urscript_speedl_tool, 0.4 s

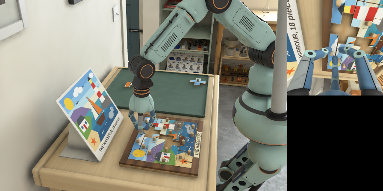R -14 660 951, -1 100 0, 82 1 -57, 21, tips 0 -18 146, 17 10 147, -16 9 146. Base. Camera 729, 0 48 88, 100 1 0

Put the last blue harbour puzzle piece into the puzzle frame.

speedl(in_tool([0.249, -0.023, -0.005, -0.01, 0.01, 0.41]), a=5)
rq_move(216)
set_thumb([0.000, 0.000, 0.000])
set_index([0.000, 0.000, 0.000])
set_middle([0.000, 0.000, 0.000])
set_base([0.000, 0.000, 0.000])
